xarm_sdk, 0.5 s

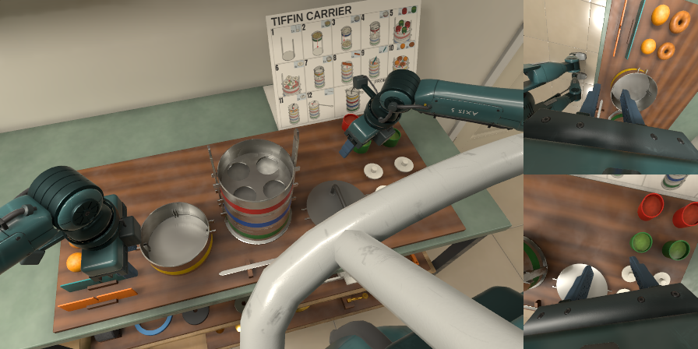R 532 -278 110, 23 7 -97, 31 -95 1, 66. L 397 247 195, 0 -1 -100, 99 -12 0, 36. Base. Camera 129 99 748, 52 -18 -83, -35 -94 -2
right.set_servo_cartesian([532.3, -277.7, 110.3, 179.6, -14.0, 18.0])
right.set_gripper_position(509)
left.set_servo_cartesian([397.1, 246.8, 195.1, 179.7, 0.5, 83.0])
left.set_gripper_position(281)
base.move(0.0, 0.0, 0.0)

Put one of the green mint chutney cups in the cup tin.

right.set_servo_cartesian([575.5, -337.4, 71.4, 179.5, -17.6, 3.1])
base.move(-0.2, -0.2, 0.0)
